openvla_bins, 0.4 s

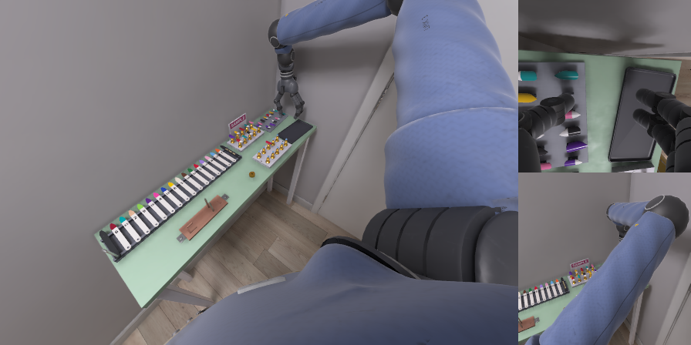R 160 -327 939, 17 69 71, 77 36 -53, 80, tips 0 -52 176, 15 50 178, -15 51 178. Base. Camera 570, 0 -64 -77

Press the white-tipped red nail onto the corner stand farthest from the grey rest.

116 122 136 128 128 128 134 128 128 128 128 128 128 128 128 128 128 128 128
